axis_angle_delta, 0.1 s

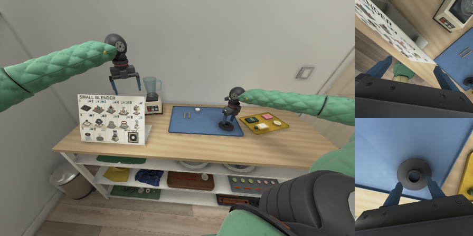R 577 -643 63, 0 1 -100, -2 -100 -1, 62. L 799 -56 320, 0 0 -100, 0 -100 0, 110. Base. Camera 141 -43 596, 71 -33 -62, -42 -91 0

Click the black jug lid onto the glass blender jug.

right position: 0.1 -0.1 -0.9
left position: 0.0 0.0 0.0
base: 0.0 0.0 0.0
